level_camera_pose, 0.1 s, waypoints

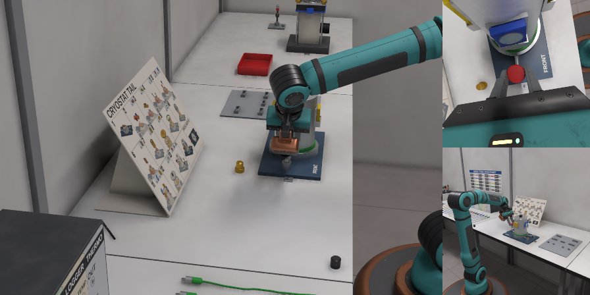R 185 740 1566, 8 88 46, 98 1 -18, 34. Camera 827, 0 44 90, 100 -1 0
R546685642508588546598501482034

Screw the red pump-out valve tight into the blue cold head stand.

R546689642508588546598501482000
